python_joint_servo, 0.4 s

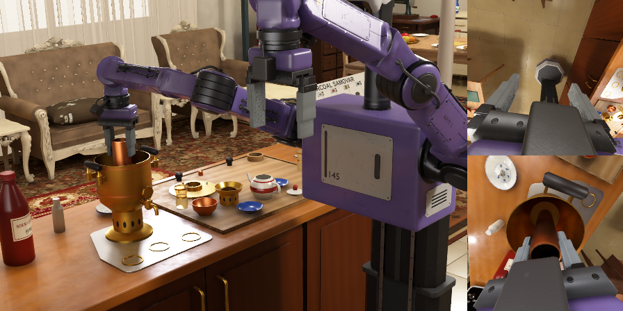R joints 116 -5 -89 92 99 -110 98, 375 -586 1175, 0 0 -100, -51 86 0, 48. L joints 140 -3 20 24 56 -157 80, 560 170 1409, 0 0 -100, 0 -100 0, 94. Torso joints 826. Base. Camera 1333 890 1684, -65 -70 -29, -73 69 -3
right.servo_j([2.033, -0.079, -1.548, 1.601, 1.722, -1.912, 1.703])
right.gripper.move(0.048)
left.servo_j([2.443, -0.049, 0.341, 0.425, 0.982, -2.741, 1.389])
left.gripper.move(0.094)
torso.move(0.826)
base.move(0.000, 0.000, 0.000)

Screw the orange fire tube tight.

right.servo_j([2.060, -0.087, -1.557, 1.597, 1.706, -1.932, 1.728])
right.gripper.move(0.037)
left.servo_j([2.469, -0.037, 0.332, 0.473, 0.937, -2.679, 1.332])
